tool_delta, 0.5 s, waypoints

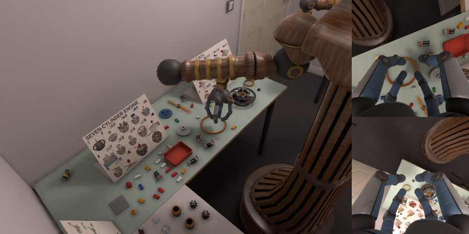R 651 849 1390, 0 100 0, -90 0 -44, 43, tips 0 -32 179, 32 0 179, 0 31 179, -32 0 179. L 149 1035 1042, -11 95 -28, -34 -31 -89, 51, tips 0 42 179, 30 0 179, 0 -28 179, -30 -1 179. Base. Camera 1965, -6 70 72, 100 9 0

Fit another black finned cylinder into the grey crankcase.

R500500500500500500499t500499500i500500500m500500500r500500500 L497580558500479565499i500500500m500500500r500500500 B500500500
